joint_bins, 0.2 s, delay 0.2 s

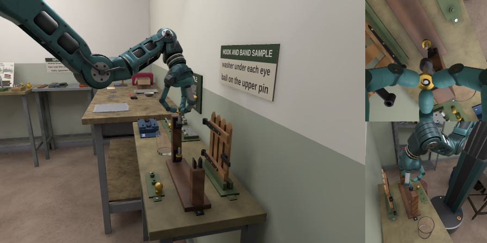R joints -20 36 80 -43 -110 -108, 557 98 1069, 0 0 -100, -35 94 0, 18, tips 0 -18 137, 15 8 136, -14 8 136. Torso joints 836. Camera 264 -640 1277, 36 89 -29, 93 -38 1

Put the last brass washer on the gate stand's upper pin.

128 130 118 128 125 144 5 128 128 128 128 128 128 128 128 128 128
